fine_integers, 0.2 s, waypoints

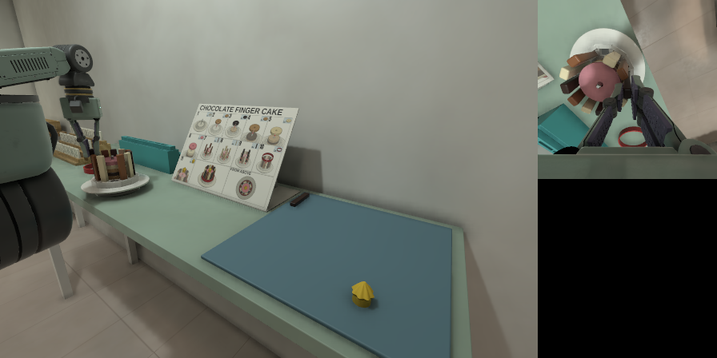R 622 422 136, 0 0 -100, -73 69 0, 11. Base. Camera 129 -324 295, 89 33 -32, 35 -94 2
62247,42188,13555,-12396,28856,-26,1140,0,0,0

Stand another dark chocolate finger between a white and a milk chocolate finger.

62239,42170,12266,-12526,28786,-37,957,12,33,2
